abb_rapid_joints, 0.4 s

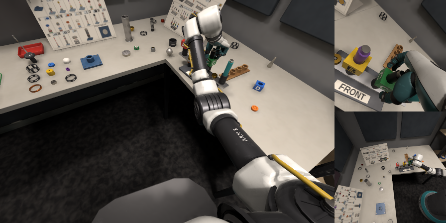R joints 63 12 62 -26 -99 53, 632 -436 143, 0 0 -100, 31 -95 0, 61, tips 14 9 124, 24 84 126, 7 84 126, -10 41 64, -22 39 59. Torso joints 255. Base. Head -18 48. Camera 122 -28 542, 55 -20 -81, -31 -95 3
MoveAbsJ [63.4,12.4,61.8,-26.0,-99.3,53.5], vmax, fine, tool0;
g_MoveTo 60.7;
Set_thumb [14.3,8.7,124.0];
Set_index [23.6,84.3,125.6];
Set_middle [6.5,84.5,125.6];
Set_ring [-9.8,41.0,63.9];
Set_little [-21.5,39.3,58.6];
Set_torso [255.2];
Set_base [0.0,0.0,0.0];
Set_head [-18.0,48.1];

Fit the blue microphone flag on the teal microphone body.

MoveAbsJ [67.5,12.3,61.6,-26.9,-102.3,51.1], vmax, fine, tool0;
g_MoveTo 61.0;
Set_thumb [14.4,8.8,124.0];
Set_index [23.6,84.5,125.3];
Set_middle [6.5,84.9,125.5];
Set_ring [-9.8,40.8,65.7];
Set_little [-21.5,39.0,60.0];
